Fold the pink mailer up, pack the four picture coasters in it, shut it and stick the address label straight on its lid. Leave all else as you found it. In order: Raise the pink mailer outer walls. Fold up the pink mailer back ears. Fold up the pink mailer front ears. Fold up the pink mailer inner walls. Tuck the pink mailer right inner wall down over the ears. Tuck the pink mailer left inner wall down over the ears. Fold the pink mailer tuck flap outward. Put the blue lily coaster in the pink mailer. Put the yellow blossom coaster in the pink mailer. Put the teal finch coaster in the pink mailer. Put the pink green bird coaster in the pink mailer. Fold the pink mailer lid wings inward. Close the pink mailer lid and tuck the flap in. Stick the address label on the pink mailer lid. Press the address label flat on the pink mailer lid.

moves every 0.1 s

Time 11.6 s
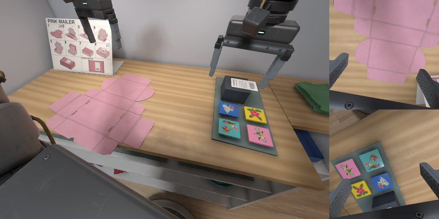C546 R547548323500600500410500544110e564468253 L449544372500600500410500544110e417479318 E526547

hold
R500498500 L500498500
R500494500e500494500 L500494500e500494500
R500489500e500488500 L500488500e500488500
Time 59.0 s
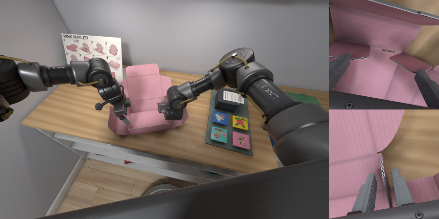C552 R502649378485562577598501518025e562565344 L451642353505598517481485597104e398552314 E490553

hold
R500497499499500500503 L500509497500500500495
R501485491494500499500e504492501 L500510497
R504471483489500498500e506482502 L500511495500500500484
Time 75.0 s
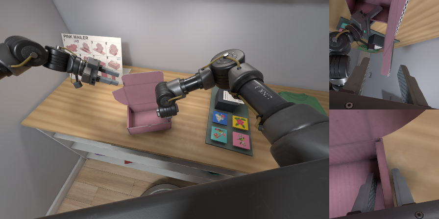C552 R505656367501583556597486519026e554565343 L451595368584552514484499599046e371557297 E490553

L529515509
L518511505500499499497
hold
L500502501
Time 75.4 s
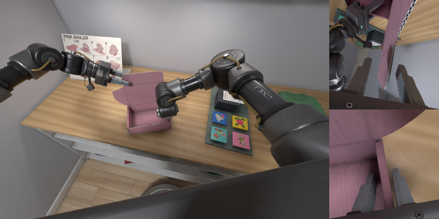C552 R505656368501583556597486519026e554565343 L459599370586550514483502598040e376561300 E490553

hold
hold
L500502504500501500460
L501501506499502500500
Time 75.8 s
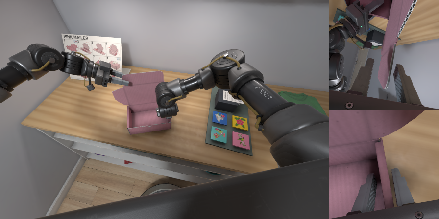C552 R505656368501583556597486519026e554565343 L459599370586550514483502599026e376561300 E490553

L501501505
hold
hold
L499502501502500501500
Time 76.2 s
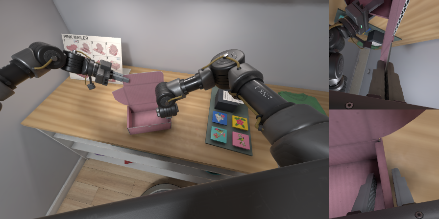C552 R505656368501583556597486519026e554566343 L459599371586550512484503599002e377560302 E490553

L500502498513500502500
L501503494527500505500e476508478
L501505490538501507500
L501507489546501508500
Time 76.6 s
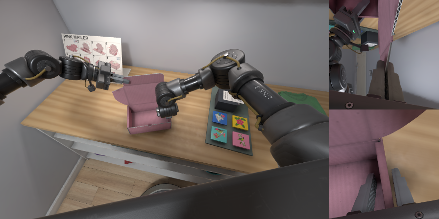C552 R505656368501583556597486518026e554565344 L460599369583548528485471594002e370563295 E490553

L501511490551501508500
L501513490553500508500
L501515492554500508500e490543468
L501516495553500509500e499545474
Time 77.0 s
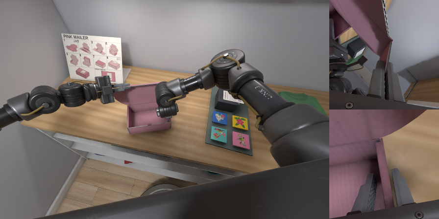C552 R505656368501583556597486518026e554565344 L461603364579525556492414550002e362577280 E490553

L500515498546500508500e505540482
L500513500537500506500e508532489
L500509502521499504500
L500505502508499502500
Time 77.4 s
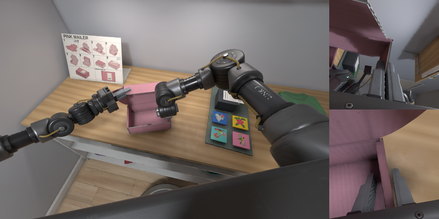C552 R505656368501583556597486518026e554565343 L461607363578500563500400500002e364590275 E490553

hold
hold
L500497503483499497513
R502506502503501502504 L499492504465500495528
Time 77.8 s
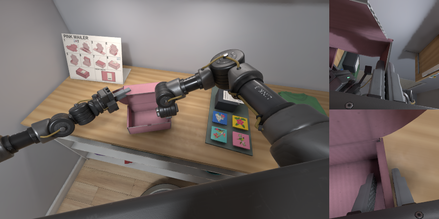C552 R505656368501583556597486518026e554565344 L461607363578503563499400506002e364589276 E490553

R501495501502502506500 L494487502454500493500
R501481499500502510510 L486484498454500494531
R502465490498502510500e520471505 L472480489464502499500
R506456479495501506518e510452505 L462479480479507507503
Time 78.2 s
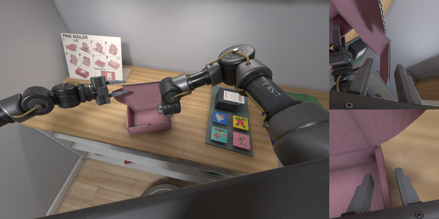C552 R505649365494583555599497516036e560560343 L455600361579533551493421561036e358572277 E490553

R521458475493503502500e510443502 L465488479496516521500
R539467479491505500527e529451499 L474499483508526532500
R560482488490508500500e552469496 L483506489514532538500
R574496495490510500523 L487508491516533540500
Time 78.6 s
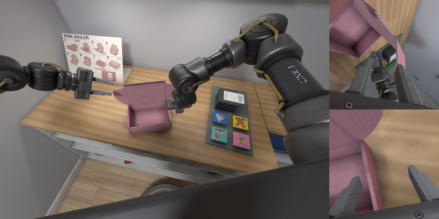C552 R519635358495588546599500511077e572541345 L444599354574560531539425553036e359554281 E490553

R581503497492511500500 L486506492517533541503e520448525
R578506495494512500505 L483506490516533540500
R575509494496513499500 L480505491516532538500
R571512495497514499500e561509475 L482504493514529534500
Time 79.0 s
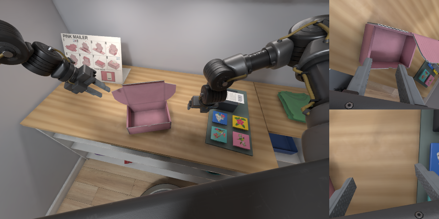C552 R550636356502592538600501494095e600542337 L436601350543588521589454508039e365535289 E490553

R569516496499515500500e556509472 L486503496511522527500
R566516497500515500500 L491502498508516520500
R554514496500512500500 L495502499504509511500
R538509497500508499500
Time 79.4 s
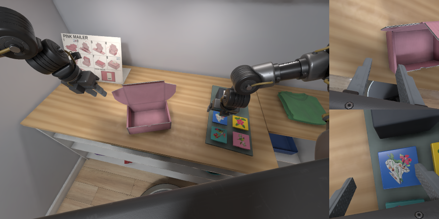C552 R576643355509593536597501475095e621546325 L432601349522594525597483482039e371527292 E490553

R519505499500505499500
R506502500
R500500500500500500500
R500500500
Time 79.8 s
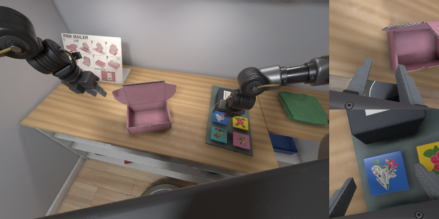C552 R581644354511593536596500470095e626547322 L432602349521595524597483482039e372527293 E490553

R500500500
hold
hold
L499500499
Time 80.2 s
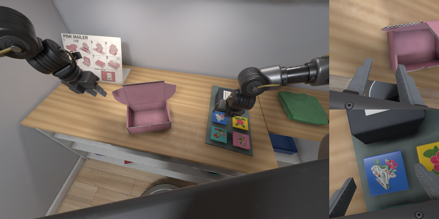C552 R581644354511593536596500471095e625547322 L432602349521595524597483482039e371527293 E490553

R499499500 L499499498
hold
hold
hold
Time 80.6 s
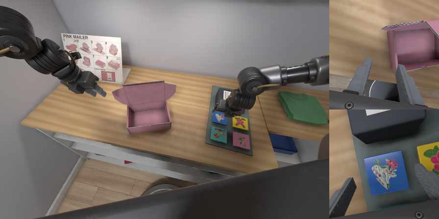C552 R581644354511593536596500471095e625547322 L432601349521595524597483482039e371527292 E490553

hold
R500511500
R499523500500500500497
R500530500
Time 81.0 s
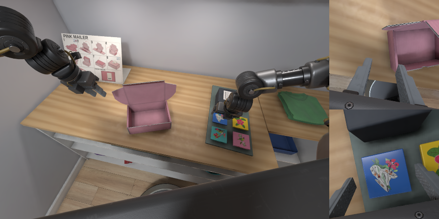C552 R581650355511593536596500471092e625550323 L432601349521595524597483482039e371527293 E490553

R500528500
R500518500
hold
hold
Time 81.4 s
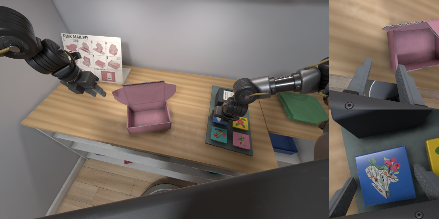C552 R581656354511593536596500471092e624555323 L432601349521595524597483482039e371527292 E490553

R499499500500500500493
hold
R500500500500500500493
hold
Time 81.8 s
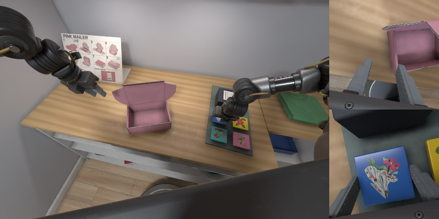C552 R581656354511593536596500471080e624555324 L432601349521595524597483482039e371527292 E490553

R500499500500500500493
hold
R500500500
hold
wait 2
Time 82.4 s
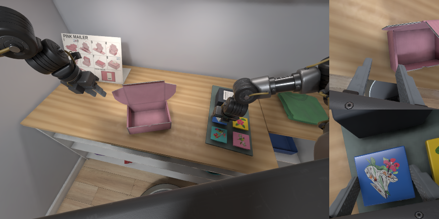C552 R581656354511593536596500471079e624555324 L432601349521595524597483482039e371527292 E490553

R500479500e501485499
R495460500500499500500e499471501
R475451501500495500500
R451456501500490500500
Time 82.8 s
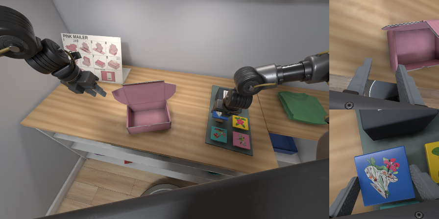C552 R574641355509593537597501475079e622546325 L432601349521595524597483482039e371527293 E490553

R430468503500486499500
R418481503500484499500e430484537
R414490500500485500500e423487533
R415493497500487500500
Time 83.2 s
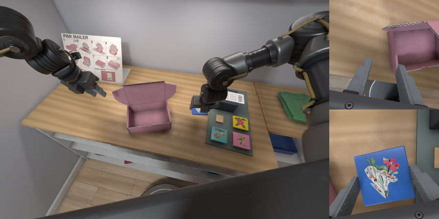C552 R542634355502593538600500496079e596539338 L432602349521595524597483482039e371527292 E490553

R416495494500489500500
R418498492500491500500
R418500490500492501500e418490503
R419501490500493501500e419490496
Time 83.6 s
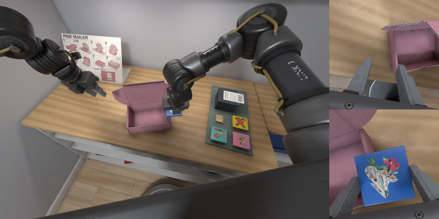C552 R509634352497593537600500508079e563537344 L432602349521595524597483482039e371527292 E490553

R421501490500494501500e426498491
R424506489500494500500e433509488
R444521494500495500500e451522490
R465538501e471537494
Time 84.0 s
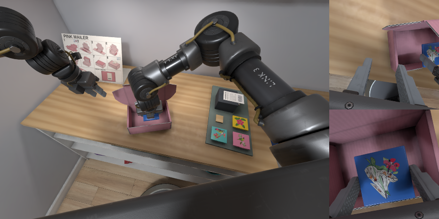C552 R482639349495593537599499515079e536540340 L432602349522595524597483482039e372527293 E490553

R485547511e489544499
R495548517e497539500
R500540516e500531499
R501531510
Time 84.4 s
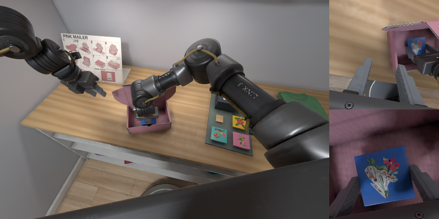C552 R478657354494593536599500515079e531556338 L432602349521595524597483482039e371527292 E490553

R502518504
R502507501
hold
hold
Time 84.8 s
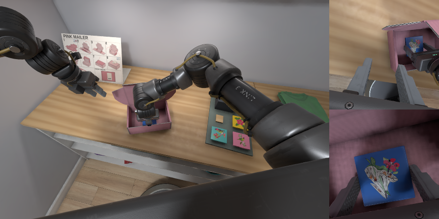C552 R479660355494593537599500515079e532559338 L432602349521595524597483482039e371527292 E490553

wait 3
R501500500
hold
R501500500
hold
hold
R501500500500500500514
hold
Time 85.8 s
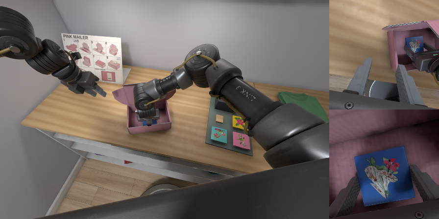C552 R479660355494593537599500515079e532559338 L432602349521595524597483482039e371527292 E490553

hold
R500500500
hold
hold
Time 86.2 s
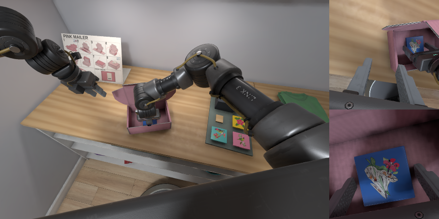C552 R479660355494593537599500515093e532559339 L432602349521595524597483482039e371527292 E490553

R500490496
R502472489
R502456485
R502449484
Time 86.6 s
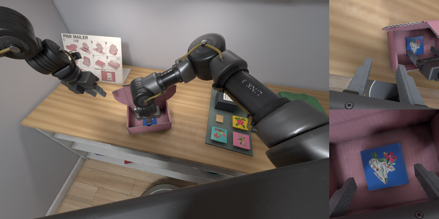C552 R480648351494593537599500516093e533553339 L432602349521595524597483482039e371527292 E490553

R510454488500500500503
R523463495500501500500e519467504
R544477503500503500500
R566489508499505500500
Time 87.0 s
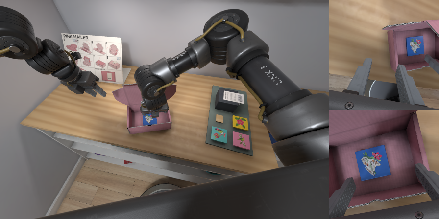C552 R492635349495593537599500513096e542540341 L432602349522595524597483482039e372527293 E490553

R581497511499506500500
R586499512500506500500
R586501510500506499500e580496498
R584502507500507499500e580498491
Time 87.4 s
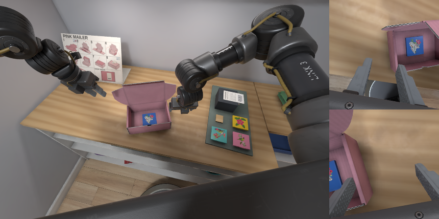C552 R526634354498593537600500505096e572538343 L432601349521595524597483482039e371527292 E490553

R583503504500508499500e581501484
R583505500500509500500e583505476
R583508496500509500500e580509469
R581510492500510500500e576511462
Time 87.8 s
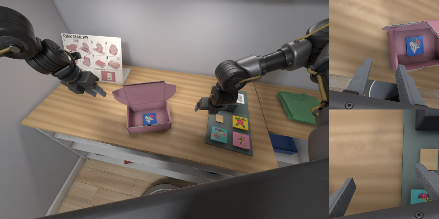C552 R560637353502593538600501493096e606540334 L432601349522595524597483482039e371527292 E490553

R580512490500510500500e575517454
R579512488500511500500e575523442
R577512487500511499500
R576511488500510499500
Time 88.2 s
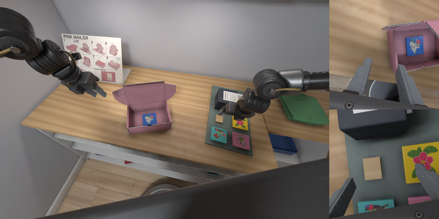C552 R595643348509593536597500476096e641549306 L432602349521595524597483482039e371527292 E490553

R562509490500508500500
R542506493500506500500
R524503496
hold
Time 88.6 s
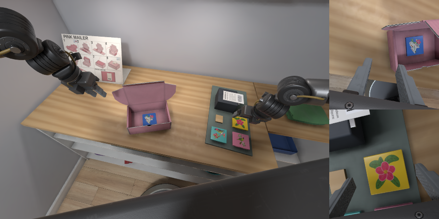C552 R607644346511593536596500471096e648551295 L432602349521595524597483482039e371527293 E490553

R502500500500501500500
hold
hold
R499511500500500500497
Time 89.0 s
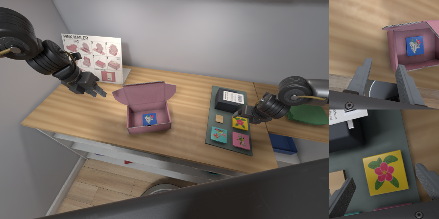C552 R607645346511593536596500470096e648551294 L432602349521595524597483482039e371527292 E490553

R499522501500500500496
R500530501
R500528502
R500518501
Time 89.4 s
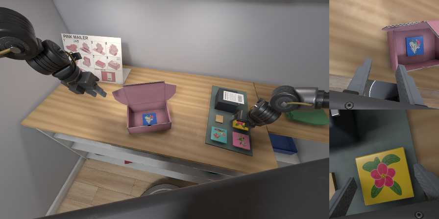C552 R607656346511593535595500470092e646555297 L432602349521595524597483482039e371527292 E490553

R499506500
hold
R499499499500500500493
hold
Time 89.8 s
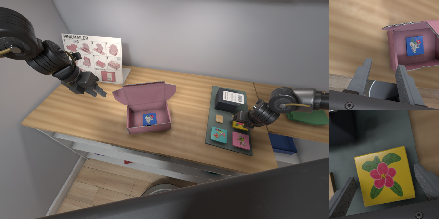C552 R607656346511593536595500470092e646556298 L432602349521595524597483482039e371527293 E490553

hold
R501500500500500500493
hold
R500499500500500500493
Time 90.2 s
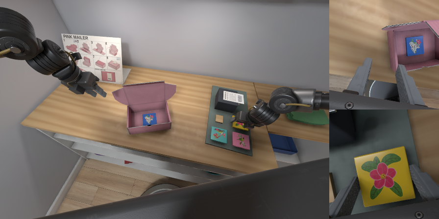C552 R607657346511593536596500470080e646556298 L432602349521595524597483482039e371527292 E490553

hold
hold
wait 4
R499500500
hold
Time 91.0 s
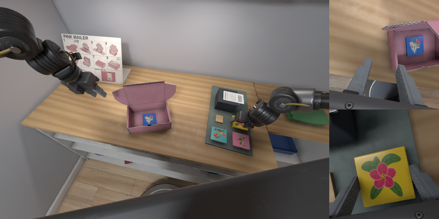C552 R607656347511593536596500470079e646556298 L432602349521595524597483482039e371527292 E490553

hold
hold
R500481499
R496462500
R478454503500497500500
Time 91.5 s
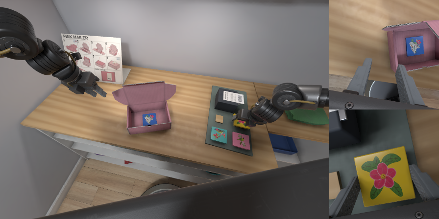C552 R606649346510593536596501471079e647553296 L432602349521595524597483482039e371527292 E490553

R458459506500494500500
R437471510500492499500
R425484512500491499500 L499501501
R419492512500490499500e433488567
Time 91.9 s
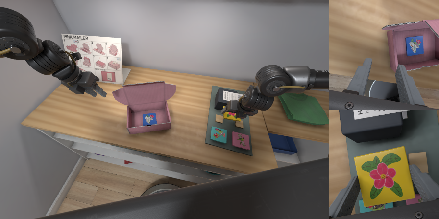C552 R584637350507593537598500480079e634548314 L432602349521595524597483482039e371527293 E490553

R417493511500489500500e427485560
R418493509500489500500e421479552
R419493507500490500500e419483542
R421493504500491500500e422488532
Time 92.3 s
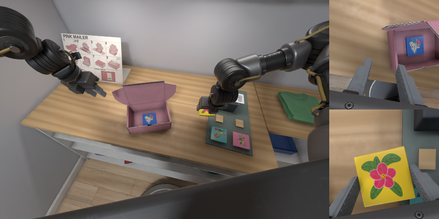C552 R548634354502593538600500496079e595540339 L432601349521595524597483482039e371527292 E490553

R422497500499492501500e424492523
R421498497500492501500e419487516
R422499495500493501500e420491509
R423500492500494500500e423496503
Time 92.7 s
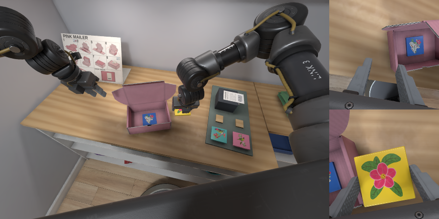C552 R519633353498593537600500506079e570537343 L432602349521595524597483482039e371527292 E490553

R425501490500494500500e427503497
R425502489500494500500e432506493
R429505490500494501500e437508489
R446519494500496501500e451518490
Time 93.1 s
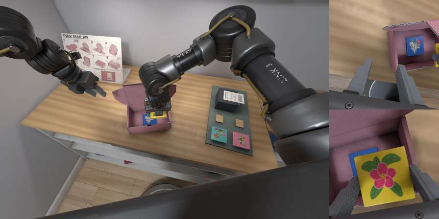C552 R490634349495593537599500513079e542538341 L432601349521595524597483482039e371527292 E490553

R464535500501497501500e467530493
R483543510e488541499
R494543518e499540500
R501537516e503533500
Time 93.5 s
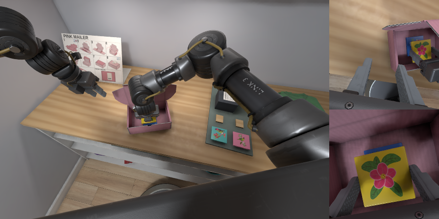C552 R479650352494593537599500516079e533552339 L432602349521595524597483482039e371527292 E490553

R502528510
R501516504500500500500
R501506502
hold
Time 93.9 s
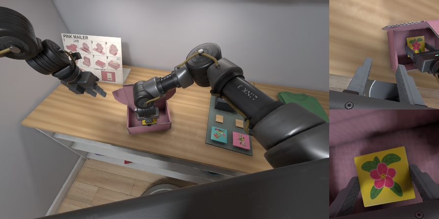C552 R479657355494593537599500516079e533559339 L432602349521595524597483482039e371527293 E490553

hold
hold
hold
R500500499500500500514
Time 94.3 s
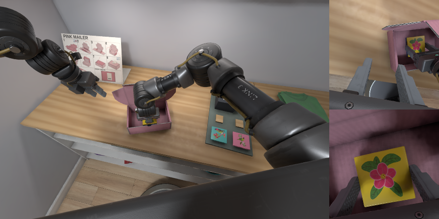C552 R479658355494593537599500516079e533559339 L432602349521595524597483482039e371527292 E490553

hold
hold
hold
R501497499
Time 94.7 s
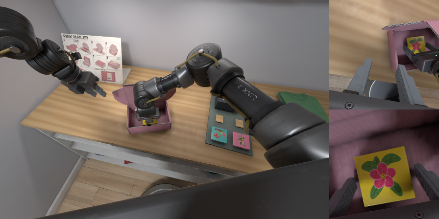C552 R479658355494593537599500516093e533559339 L432602349521595524597483482039e371527292 E490553

R502484493
R502468487
R502457484
R504456485500500500503
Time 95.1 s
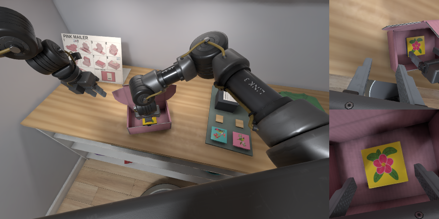C552 R480645350493593537599501516093e534551340 L432602349521595524597483482039e371527292 E490553

R513462491500498500500
R525471498500496500500e524469505
R547483505500493499500e546474509
R566493509500490499500e571484511
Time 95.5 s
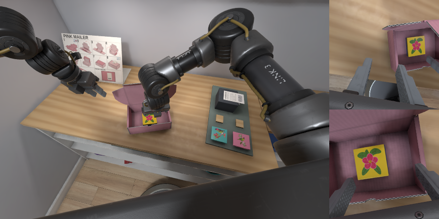C552 R494634349491593537597500523096e545539342 L432602349522595524597483482039e372527292 E490553

R576499511499488500500e587494508
R578500511499487500500
R577501508500485500500
R574502503500484500500
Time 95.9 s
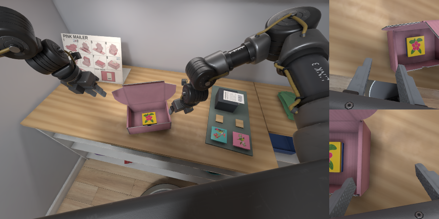C552 R524634353484593534591500542096e582538342 L432601349521595524597483482039e371527292 E490553

R573504494500480500500
R571507486500476500500e598513455
R568511474500472500500
R561513465500469500500
